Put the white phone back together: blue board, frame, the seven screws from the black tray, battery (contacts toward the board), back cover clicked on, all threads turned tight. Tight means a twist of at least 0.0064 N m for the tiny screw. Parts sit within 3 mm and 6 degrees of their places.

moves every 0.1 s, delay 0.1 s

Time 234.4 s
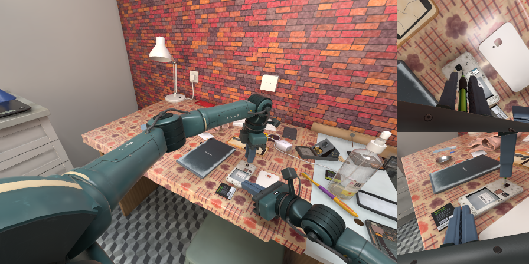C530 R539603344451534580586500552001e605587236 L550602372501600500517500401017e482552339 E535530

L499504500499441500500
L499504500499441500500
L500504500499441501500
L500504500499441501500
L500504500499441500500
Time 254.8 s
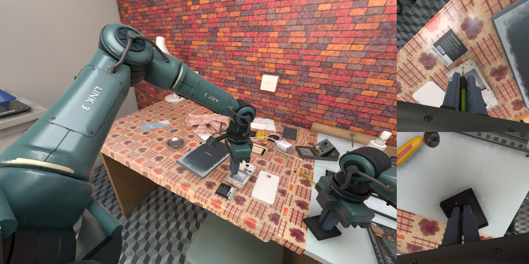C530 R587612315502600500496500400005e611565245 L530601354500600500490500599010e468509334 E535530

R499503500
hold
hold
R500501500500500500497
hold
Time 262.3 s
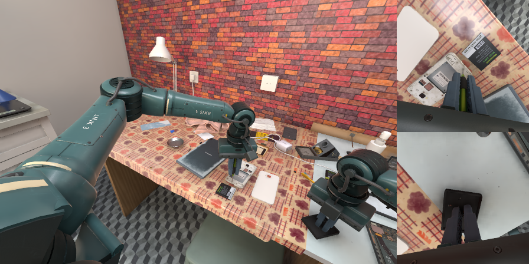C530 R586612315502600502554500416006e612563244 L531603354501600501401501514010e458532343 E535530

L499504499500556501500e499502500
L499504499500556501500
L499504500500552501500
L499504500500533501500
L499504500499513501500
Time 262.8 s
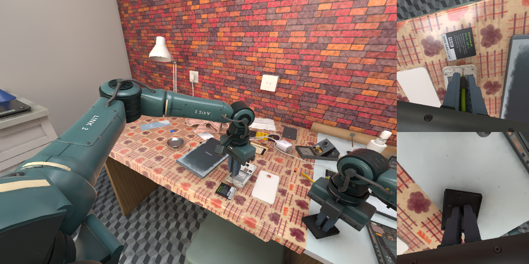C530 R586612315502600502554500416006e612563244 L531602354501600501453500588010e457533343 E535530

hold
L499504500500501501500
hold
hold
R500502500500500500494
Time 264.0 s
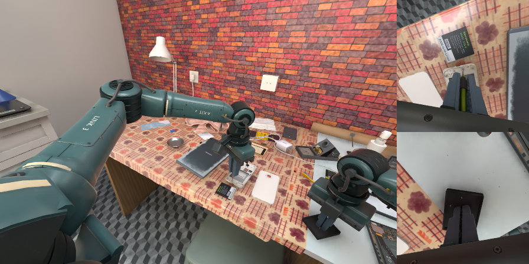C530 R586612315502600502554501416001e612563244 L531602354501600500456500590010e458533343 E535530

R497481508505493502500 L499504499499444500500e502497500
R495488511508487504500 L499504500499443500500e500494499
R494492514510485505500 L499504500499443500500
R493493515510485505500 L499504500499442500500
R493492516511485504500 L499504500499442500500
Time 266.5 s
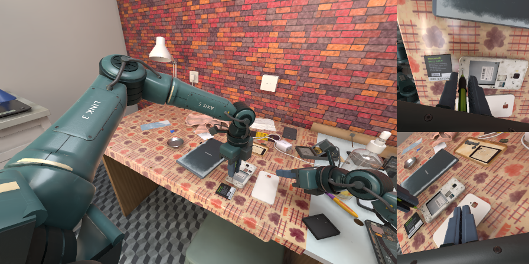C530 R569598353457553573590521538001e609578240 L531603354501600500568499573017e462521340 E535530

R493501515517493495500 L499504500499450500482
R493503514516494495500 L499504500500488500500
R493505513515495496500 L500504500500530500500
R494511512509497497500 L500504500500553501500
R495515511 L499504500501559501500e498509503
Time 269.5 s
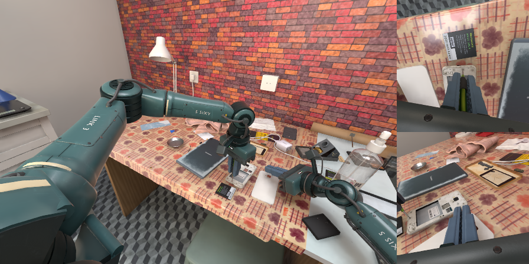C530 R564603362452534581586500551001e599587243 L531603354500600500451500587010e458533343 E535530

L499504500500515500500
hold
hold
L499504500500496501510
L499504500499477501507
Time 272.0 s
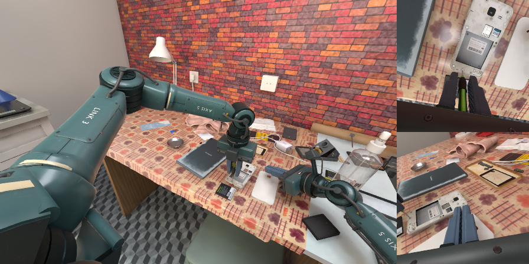C530 R564603362452534581586500551001e599587243 L531603354501600500590499456017e460526342 E535530

L499504500499441500500e504491497
L500504500499441500500
L499504499499441500500
L499504499499441500500
L499504500499441500500
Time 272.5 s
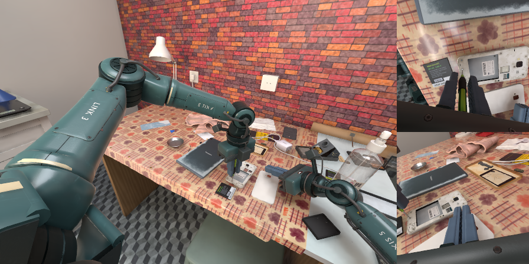C530 R564603362452534581586500551001e599587244 L531603354501600500577499564017e461521340 E535530

L500504500499441500500
L500504500499449500482
L499504500499487500500e503497499
L499504500500530501500
L499504500501553501500
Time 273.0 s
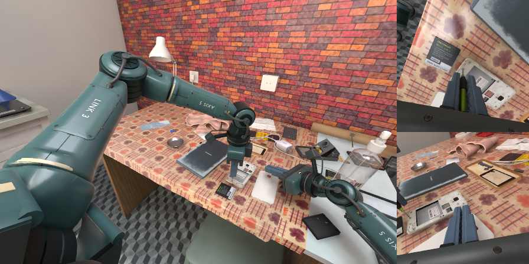C530 R564603363452534581586500551001e599587244 L531603354501600500535500594011e463519340 E535530

L499504500501558501500
L499504501500559501500
L499504501500559501500
L499504501501559500500
L499504501501559500500e497506502
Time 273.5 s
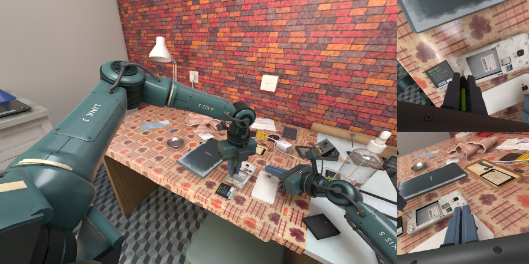C530 R564603362452534581586500551001e599587244 L531603354500600500600500508010e461524341 E535530

L499504501501559500500e498504501
L499504501501559501500
L499504501501559500500
L500504501501558500500
L500504500501559500500
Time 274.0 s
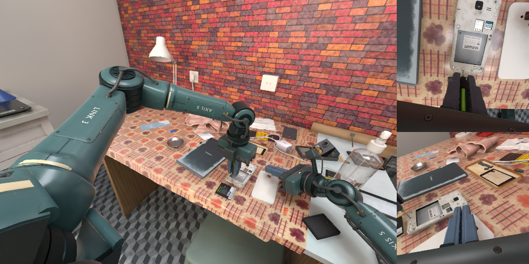C530 R564603363452534581586500551001e599587244 L531603354501600500565500424010e460526342 E535530

L500504500501559501500
L500504500500559501500e499505501
L500504500500559500500e499504501
L500504500500559500500e498505501
L500504500500559500500e498506501
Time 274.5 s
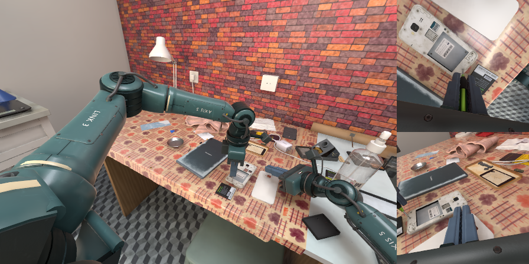C530 R564603362452534581586500551001e599587244 L531603354500600500467500406010e459529342 E535530

L500504500500559500500e499505501
L500504499500560500500
L500504499500559501500
L500504499500559501500
L499504499500559500500
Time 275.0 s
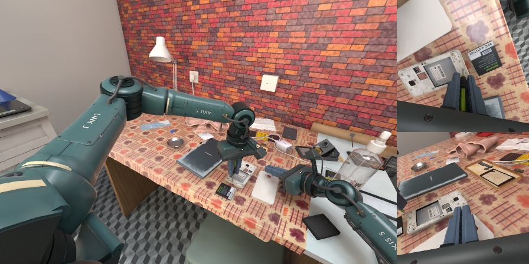C530 R564603362452534581586500551001e599587243 L531603354500600501400500492010e458532343 E535530

L499504499500559500500
L499504499500559501500e499502500
L499504499500559501500
L499504499500559501500
L499504499500555501500
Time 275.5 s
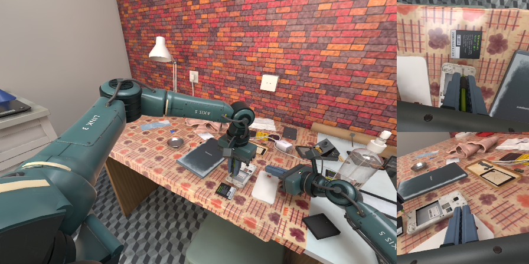C530 R564603362452534581586500551001e599587243 L531602354501600500443500582010e457534343 E535530

L499504500500536501500
L499504500500515501500
hold
hold
L499504500499477500510
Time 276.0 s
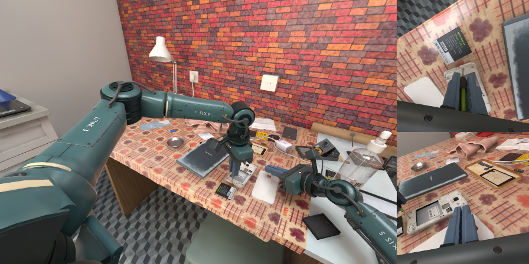C530 R564603362452534581586500551001e599587244 L531602354501600500472500596010e458534343 E535530

L499504500499453500507e502497500
L499504500499442500500e501494499
L499504500499441500500
L499504499499441500500
L499504499499441500500
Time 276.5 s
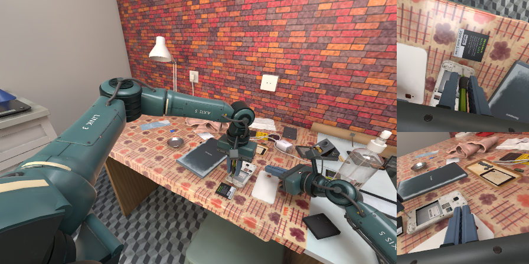C530 R564602362452534581586500551001e599587244 L531602354501600500406501534017e458532343 E535530

L499504500499441500500
L499504500499441500500e503497500
L499504500499441500500e501493499
L500504500499441500500
L500504500499441500500
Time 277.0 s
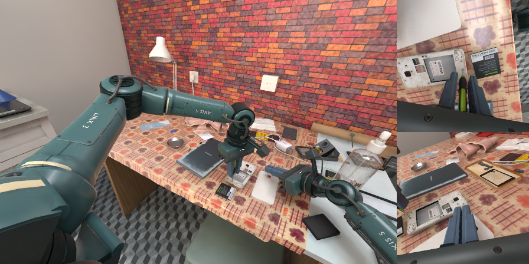C530 R564603363452534581586500551001e599587244 L531603354500600501424501436017e459530343 E535530

L499504500499441500500
L499504500499441499500
L499504500499441499500e501495499
L499504500499441500500
L499504500499441500500
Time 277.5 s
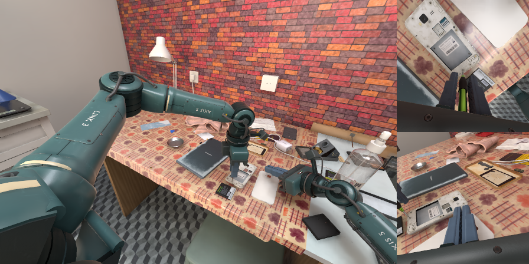C530 R564603362452534581586500551001e599587244 L531603354501600500507500400017e459529342 E535530

L499504500499441500500
L499504500499442500500
L500504500499441500500e504492498
L500504500499441500500
L499503500499441500500
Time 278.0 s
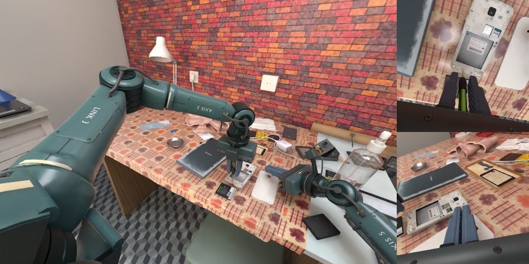C530 R564603362452534581586500551001e599587244 L531603354501600500590500456017e460526342 E535530

L499503500499441500500
L499504500499441500500
L500504500499441500500
L499503500499441500500e504491497
L499503500499441500500
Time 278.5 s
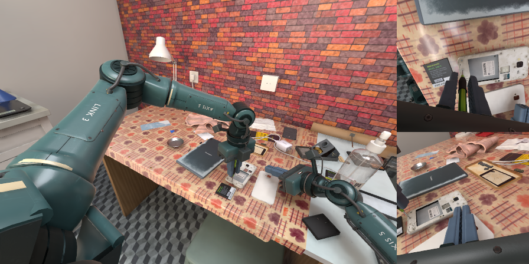C530 R564603362452534581586500551001e599587243 L531603354500600500577500564017e462522340 E535530

L499503500499441500500
L500503500499448500482
L500503500500487500500
L499504500501530500500
L499504500501553500500
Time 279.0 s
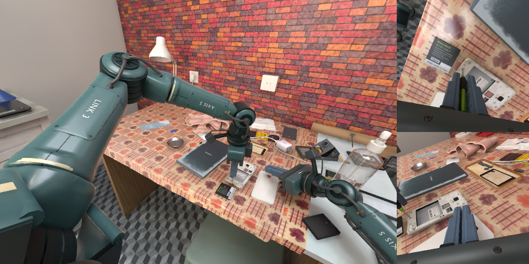C530 R564603362452534581586500551001e599587244 L531603354501600500543499590011e462520340 E535530

L499504500500558501500
L499504500500559501500e499506502
L499504500501559501500e498506502
L499504500501559501500e498507502
L499504500501560501500
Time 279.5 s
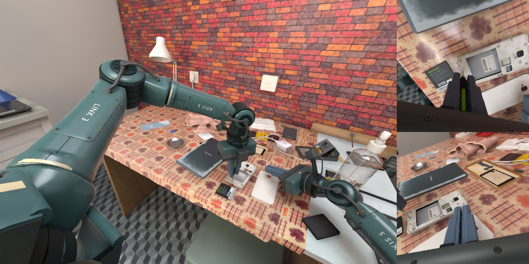C530 R564603362452534581586500551001e599587243 L531603354500600500600500508010e461524341 E535530

L499504500500560501500
L499504500500559501500
L499504500500559500500
L499504500500558500500e497505501
L499504500501558501500
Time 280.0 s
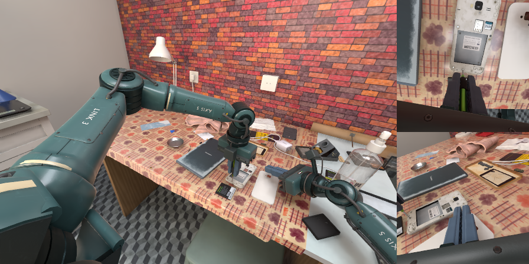C530 R564603362452534581586500551001e599587244 L531603354501600500565500424010e459527342 E535530

L500504500501559501500
L499504500500559501500
L499504500500559500500
L499504500500559500500e499504501
L499504500501559501500
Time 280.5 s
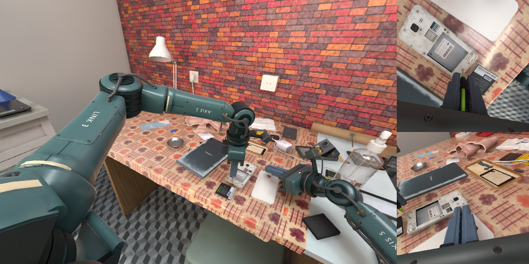C530 R564603362452534581586500551001e599587243 L531603354501600500457500410010e458530343 E535530

L500504500501559501500
L499504500500559501500
L499504500500559501500
L499504500500559500500e499505501
L499504500500559501500e499502500
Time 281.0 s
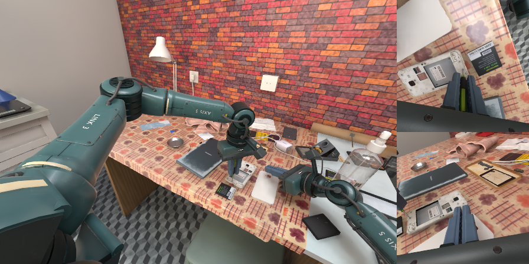C530 R564603362452534581586500551001e599587243 L531603354501600500402501481010e458532343 E535530

L499504500501559501500
L499504500501559501500
L499504500500559501500
L499504500500559501500
L499504500500556501500e499501500
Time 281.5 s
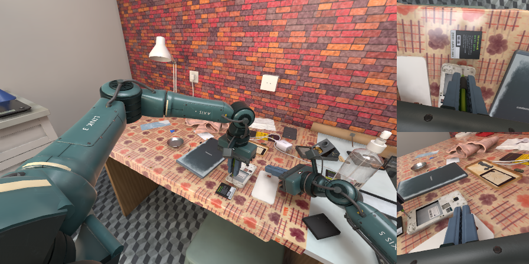C530 R564603362452534581586500551001e599587243 L531602354501600500435500576010e458534343 E535530

L499504500500536501500
L499504500500514501500
hold
hold
L499504500500477500510
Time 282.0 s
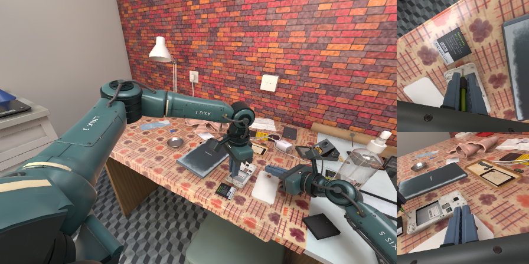C530 R564603362452534581586500551001e599587243 L531603354500600500472500596010e458534343 E535530

L499504500499454500507
L499504500499443500500
L499504500499441500500
L500504499499441500500e503497500
L500504500499441500500e501494499
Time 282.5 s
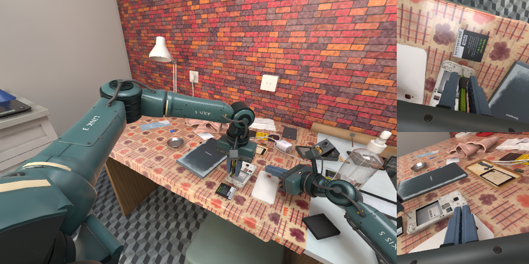C530 R564603362452534581586500551001e599587243 L531603354501600500410500544017e458533343 E535530

L499504500499441500500
L499504500499441500500
L499504500499441500500
L500504500499441500500
L500505500499441500500e502495499
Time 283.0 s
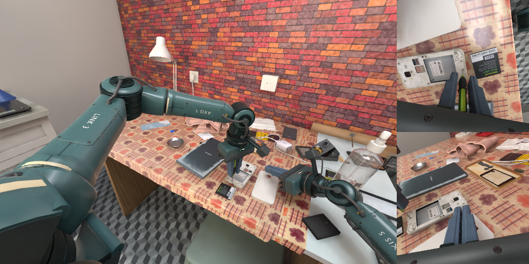C530 R564603362452534581586500551001e599587244 L531603354500600500423500436017e458531343 E535530

L499505500499441500500
L499505500499441500500
L499505500499441500500
L499505500499441500500
L499505500499441500500
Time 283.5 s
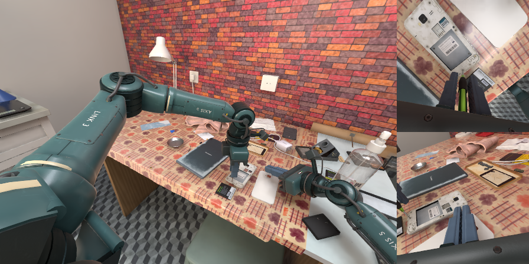C530 R564603363452534581586500551001e599587244 L531603354501600500517500402017e459529342 E535530

L499505500499441500500e503495499
L499505500499441500500e502492498
L499505500499441500500
L499505499499441500500
L499505500499441500500
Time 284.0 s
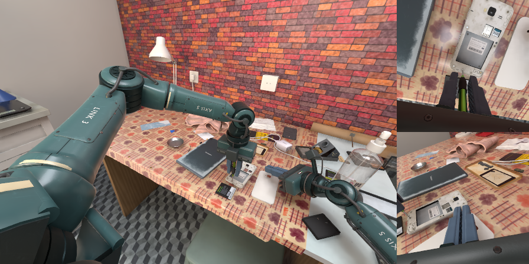C530 R564603362452534581586500551001e599587244 L531603354501600500594499466017e460526342 E535530

L499505500499441500500
L499505500499441500500e504493498
L499505500499441500500
L499505500499441500500
L500506500499442500500
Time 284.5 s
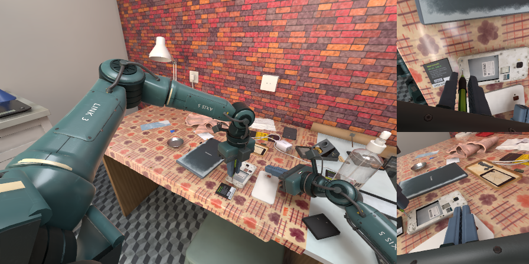C530 R564603363452534581586500551001e599587244 L531603354501600501583499556017e461523341 E535530

L499506500499441500500
L499506500499448500482
L499506499499487500500
L499506499500530501500e500503501
L499506500500554501500
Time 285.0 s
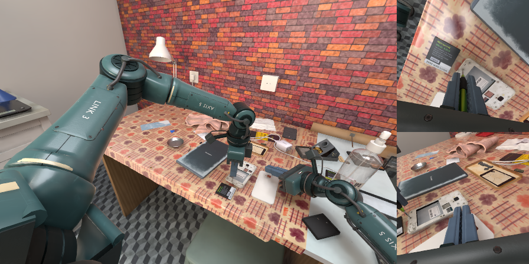C530 R564603363452534581586500551001e599587244 L531603354501600501534499594011e462521340 E535530

L499506500500559501500
L499506500500559501500
L499506500500559501500
L499506500500559501500
L499506500500559500500e498507502
